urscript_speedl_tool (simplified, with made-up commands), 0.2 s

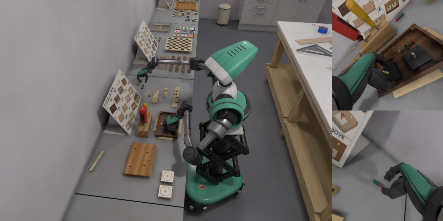R -189 1224 1684, 0 100 2, -99 0 13, 26, tips 15 26 125, 24 67 125, 7 67 125, -10 40 66, -22 39 60. L 43 1252 1173, 5 100 -7, 99 -6 -12, 51, tips 15 -13 124, 23 -78 126, 6 -78 126, -10 -43 56, -22 -42 51. Base. Camera 2155, 0 68 73, 100 -1 0

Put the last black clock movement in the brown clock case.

right: speedl(in_tool([0.000, 0.000, 0.000, 0.00, 0.00, 0.00]), a=5)
right: rq_move(186)
right: set_thumb([0.000, 0.000, 0.000])
right: set_index([0.000, 0.000, 0.000])
right: set_middle([0.000, 0.000, 0.000])
right: set_ring([0.000, 0.000, 0.000])
right: set_little([0.000, 0.000, 0.000])
left: speedl(in_tool([0.008, -0.007, 0.003, 0.00, 0.00, 0.00]), a=5)
left: rq_move(160)
left: set_thumb([-0.007, 0.000, 0.000])
left: set_index([0.002, -0.001, -0.005])
left: set_middle([0.000, 0.000, 0.000])
left: set_ring([0.000, 0.000, 0.000])
left: set_little([0.000, 0.000, 0.000])
set_base([0.000, 0.000, 0.00])
